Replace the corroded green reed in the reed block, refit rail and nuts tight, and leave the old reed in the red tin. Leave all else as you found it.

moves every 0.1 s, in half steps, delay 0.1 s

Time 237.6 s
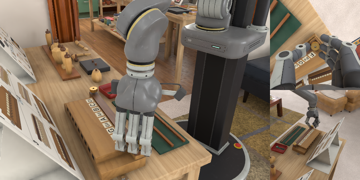C528 R501602371498600493475493403026t500475676i530523678m500524678r470523678e542489461

R504500502498510501500t500499500
R504500502498522501500t500501500i500501500m500498500r500501501
R504500502500536500500t500510496i500497498m500493498r500498499
R505502501500552500500t500520492i500492496m500488496r500493497
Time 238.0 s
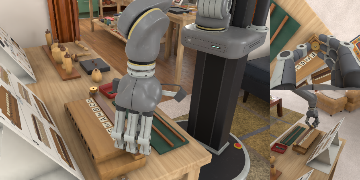C528 R501602371497600493465492407025t500476676i530519678m500525678r470520678e543488461

R505502501500566500500t500524489i500488496m500485495r500489496
R504500500500572500500t500522490
R503500498500574500500m500483495
R501498497500574500500t500520491m500481494r500497499
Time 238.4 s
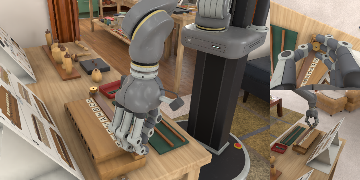C528 R502602371495600495426493433020t500481674i530509674m500525678r470511674e548488458

R501498497500574500500i500499500
R499500498499574503500i500499500
R499500498499574503500t500520492
R498500501500574500500
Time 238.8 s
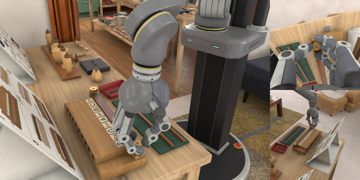C528 R502602370493600499402493484020t500482674i530507674m500525678r470509674e554489454

R497500502500574500500t500518492
R497500502500574500500t500516494i500501501r500501501
R498500504500574500500t500514494i500502501m500484495r500502501
R498502504501574502500t500512495i500503501m500485495r500503501
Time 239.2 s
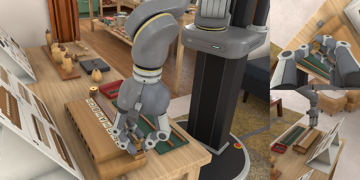C528 R502602370494600502408494539020t500482675i530507674m500526679r470509674e557492450

R498502504501574502500t500511496i500503501m500486496r500503501
R496500505501574502500t500509496i500503501m500484495r500503501
R493502504500574500500t500509497
R497502507500570500500t500510496m500484495
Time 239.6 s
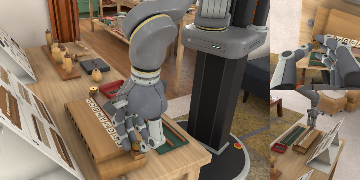C528 R502602370496600506444493582020t500482675i530510675m500526679r470512675e560496447

R498502508501560502500t500512496i500499500m500483495r500499500
R495504508501536502500t500513495
R495504508
Rt500512496
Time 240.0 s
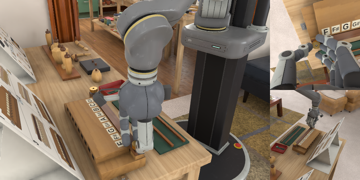C528 R502602369499600507482493598020t500482675i530510675m500525679r470512675e561499445

Rt500511496i500501500m500485495r500501500
Rt500507497m500489497
Rt500502499i500501500m500497499r500501500
R498502508t500499500m500501500
R498498508t500498500i500502500m500502500r500502500
R500494507t500497500i500503500m500504500r500503500
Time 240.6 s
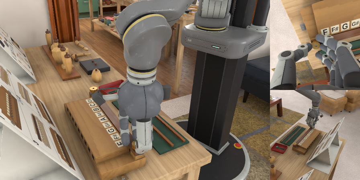C528 R502601369499600507483493598023t500479675i530510675m500526679r470513675e561499445

R500484507t500496500i500506501m500505500r500506501
R500472507500494500500t500494500i500511502m500502500r500509502
R498464515500476500500i500511502m500498499r500509502
R492468526498454501500i500509501
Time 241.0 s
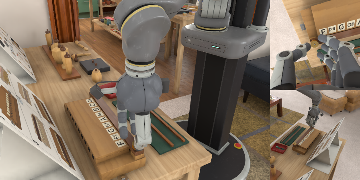C528 R501597370499600507479493597032t500474676i530519677m500529679r470520677e561497446

R484482540498426501500i500505501r500504501
R477494551500404500500r500503501
R475500552500398500500m500499500e444496527
R475500552499398498500e442498528
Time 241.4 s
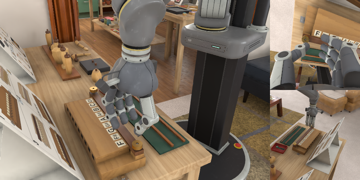C528 R496593379495600504426494567032t500472676i530525678m500527678r470525678e559487453

R477500551499400498500i500501500e444502524
R479500550500402500500
R479500550500402500500
R477500551502402499500
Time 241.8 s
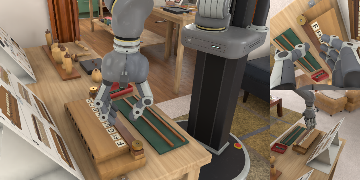C528 R491593390495600499400494496031t500472676i530526678m500526678r470526678e551479465

R478500548502404499500
R479502547502406499500
R479502547502406499500
R478500548502408499500
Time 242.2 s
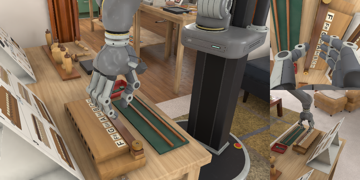C528 R486593400497600497429495430031t500472676i530526678m500526678r470526678e544475475

R477500547502408499500
R478500546502406499500
R479502547502406499500
R479502547502406499500
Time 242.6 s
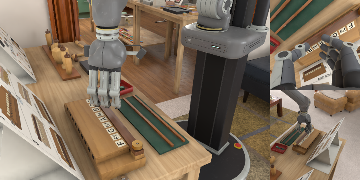C528 R480593410500600497494497400031t500472676i530526678m500526678r470526678e536473484

R478500546501406502500
R478500546501406502500
R478500546503406501500
R478502546501408502500
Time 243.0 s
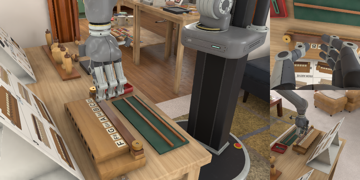C528 R475593420501600498562498421031t500472676i530526678m500526678r470526678e530473493

R481502546501408502500
R481500546501406502500
R480500545501406502500
R478500546501406502500
